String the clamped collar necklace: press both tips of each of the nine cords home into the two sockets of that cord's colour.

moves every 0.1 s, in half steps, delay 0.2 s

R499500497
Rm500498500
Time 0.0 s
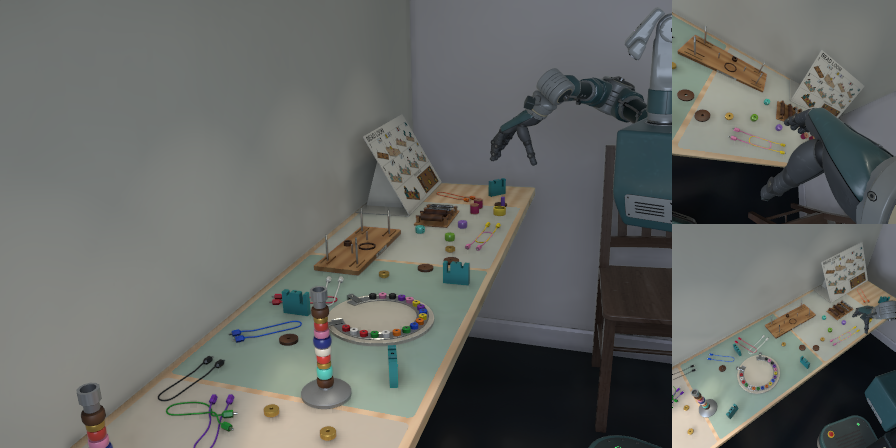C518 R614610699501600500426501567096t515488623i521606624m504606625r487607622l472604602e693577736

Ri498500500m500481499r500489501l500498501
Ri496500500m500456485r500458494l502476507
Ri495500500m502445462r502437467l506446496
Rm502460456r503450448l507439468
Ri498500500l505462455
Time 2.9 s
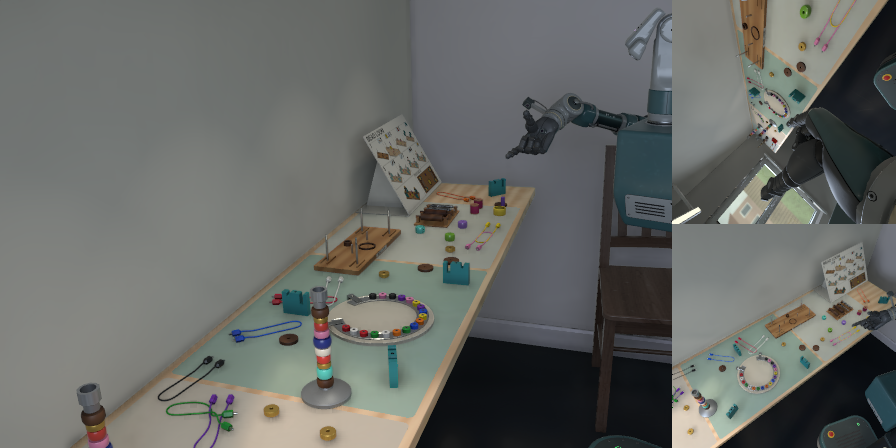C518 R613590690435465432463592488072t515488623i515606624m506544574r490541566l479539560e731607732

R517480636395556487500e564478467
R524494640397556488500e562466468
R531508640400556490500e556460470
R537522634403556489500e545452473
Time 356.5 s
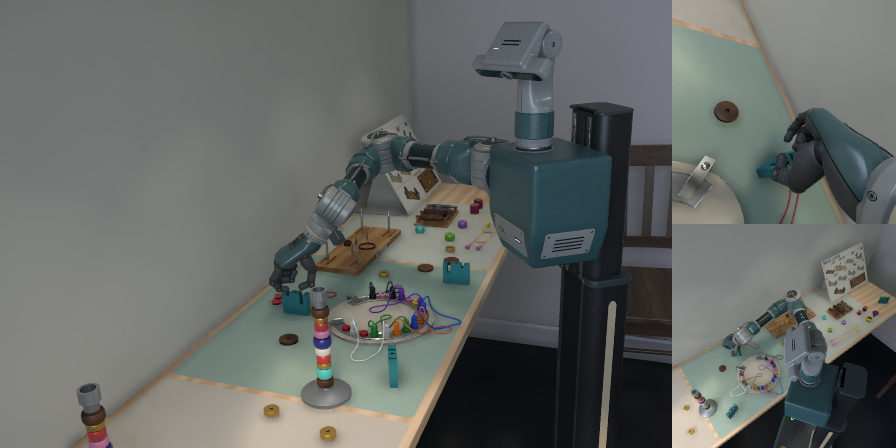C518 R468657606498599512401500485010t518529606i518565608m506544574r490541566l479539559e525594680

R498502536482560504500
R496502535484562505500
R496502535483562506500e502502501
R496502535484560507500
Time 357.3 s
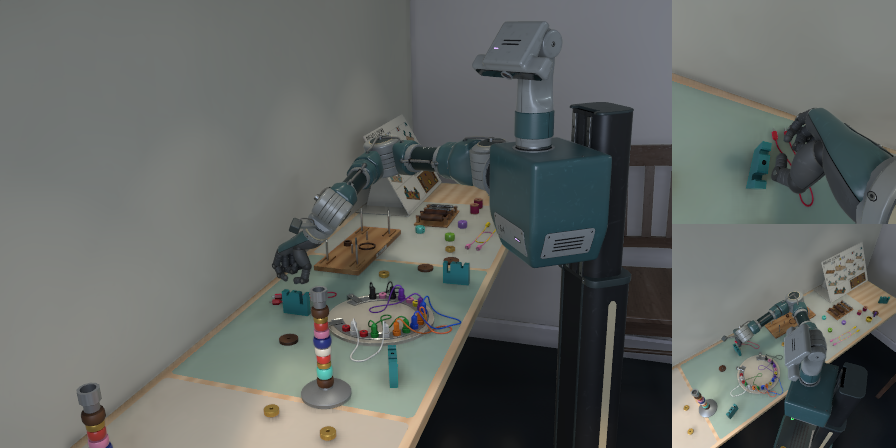C518 R465658621491599490425500567010t518529606i518565608m506544574r490541566l479539559e527597682

R498510531492556514500
R499518527493548512500e492508491
R498520520496540511500
R498520515498530508500
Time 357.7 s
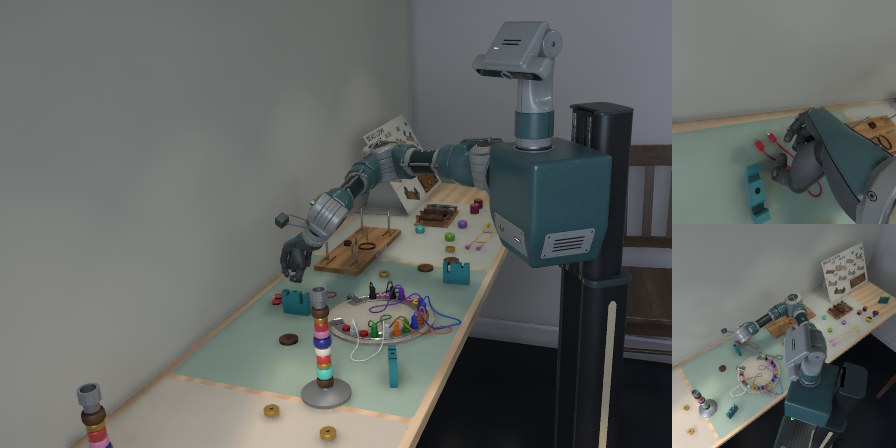C518 R464660628477597490459499591010t518529606i518565608m506544574r490541566l479539559e526601681

R501520510500520504500
R502516505499512502500
R502510501
hold
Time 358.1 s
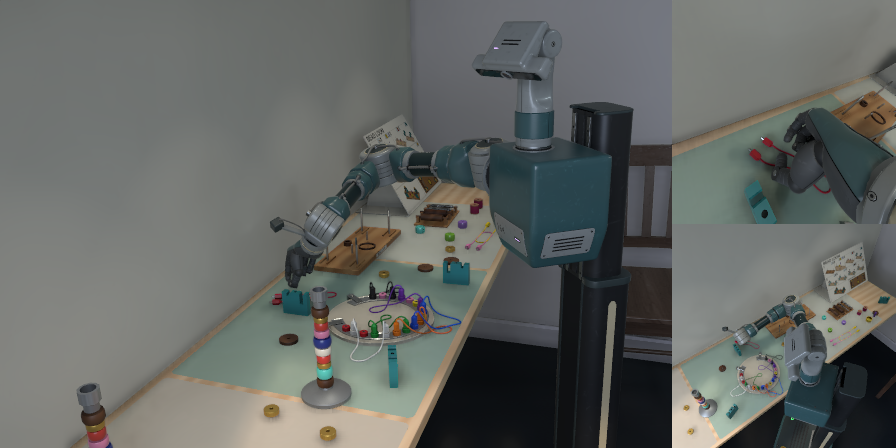C518 R463664631470595494478499597010t518529606i518565608m506544574r490541566l479539559e524602679

hold
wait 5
R498500503499504502500
R496502507499506502500
R492508509500508500500
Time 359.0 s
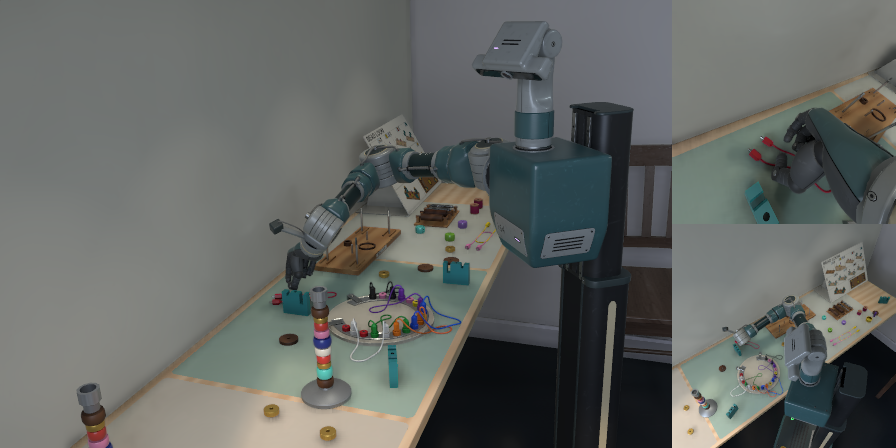C518 R463665632470595494479500598010t518529606i518565608m506544574r490541566l479539559e524603678

R491514511500510500500
R492522509502508501500
R496526507502506501500
R501528503
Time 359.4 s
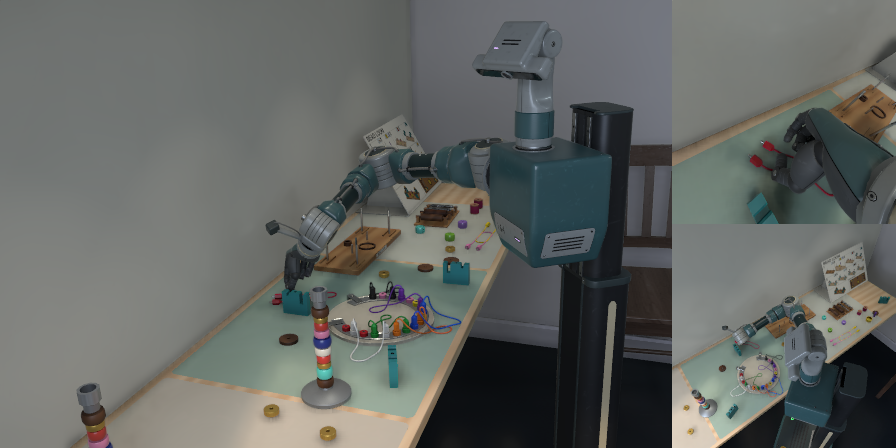C518 R461667634469595495484500599010t518529606i518565608m506544574r490541566l479539559e524604678

R501528498
R501524498
R501516498
R503508499
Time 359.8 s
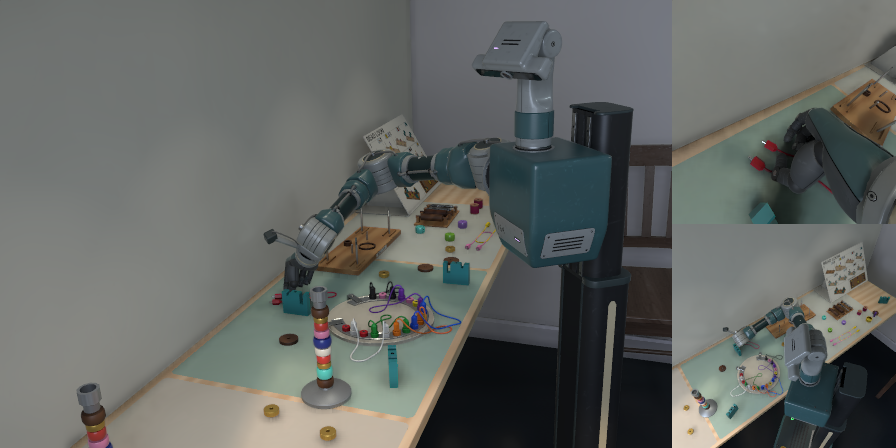C518 R460673635469595496487499599010t518529606i518565608m506544574r490541566l479539559e523607677

hold
Ri500499500
hold
Rt500502500i500497500
R504498498498500499500t499504500i500495500
R505496498
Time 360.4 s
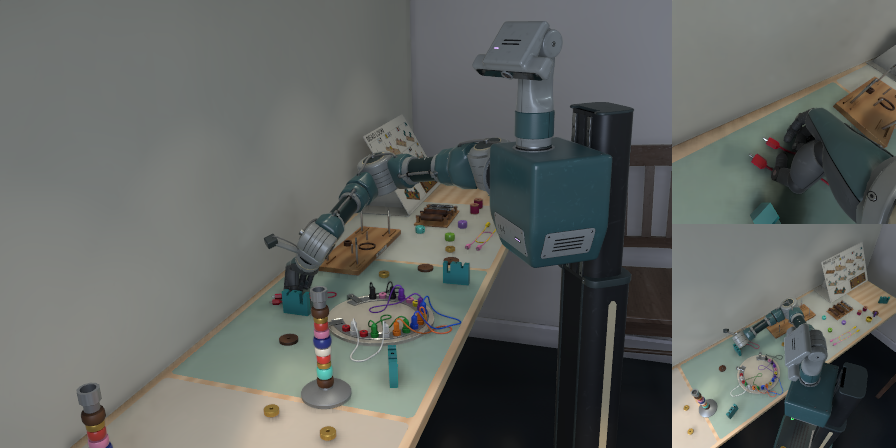C518 R460675635469595496487499599009t518530606i518564607m506544574r490541566l479539559e523608676

R503498499t500503501i501496501
R503500499i500495500
Rt500502500i500495500
Rt500502500i500495500
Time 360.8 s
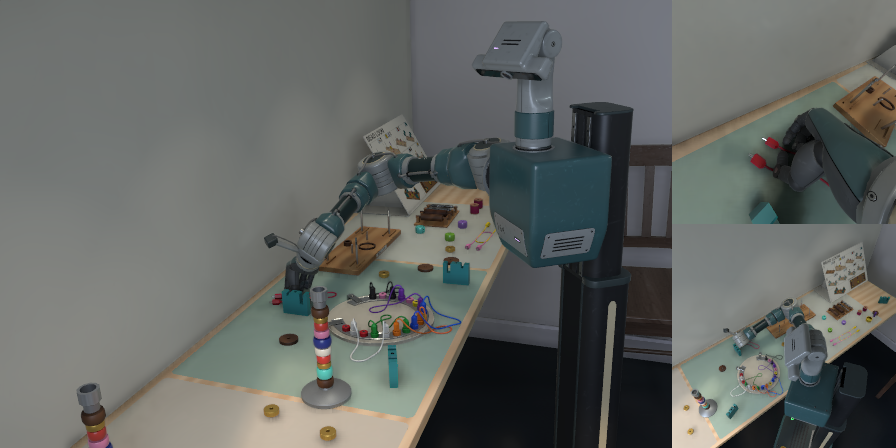C518 R460675635469595496487500599003t517534606i518559608m506544574r490541566l479539559e523607677

Rt500503500i501495500
Rt500503500i501495500
Rt500503500i501495499
Rt500503500i501495499
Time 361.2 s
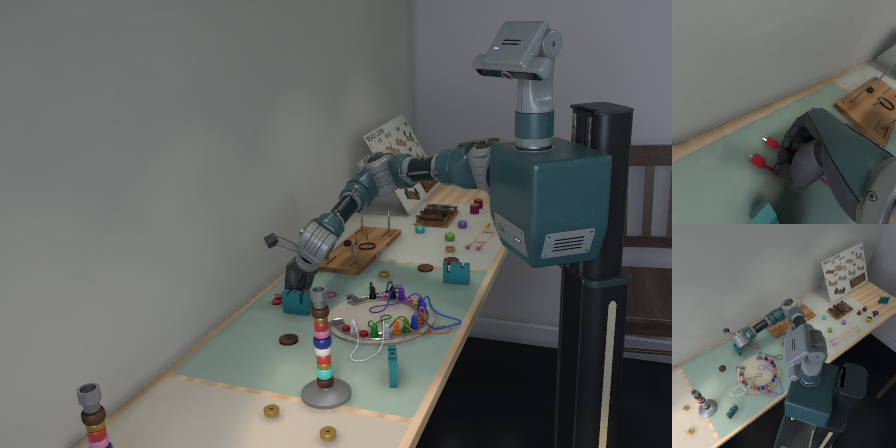C518 R460675635469595496487500599000t518536606i519553608m507544574r490541566l479539559e523607677

Rt499504500
hold
Rt500506497i500494496
Rt502516490i503485488m500500497r500500497l500500498
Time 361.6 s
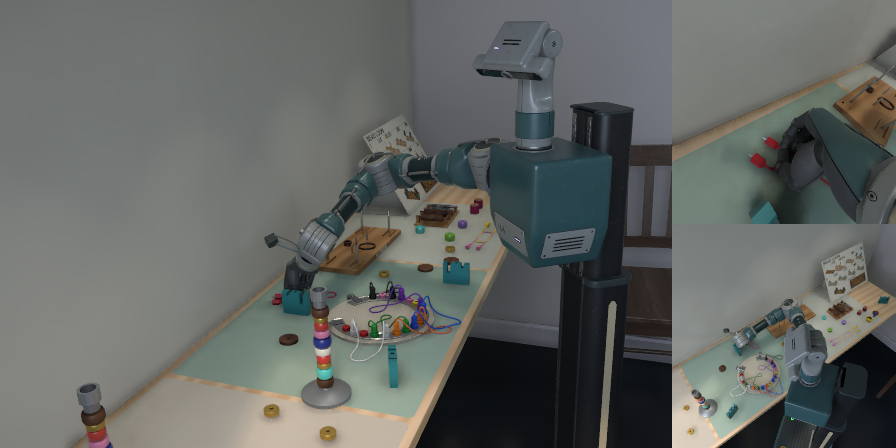C518 R460675635469595496487500599000t518538607i520551609m506544574r490541566l479539559e523607677

Rt504524482i506478479l501500497
Rt504525481i506477478m500500497r500500497
Ri506477479m500500497r500500497l501501497
Rm500500497
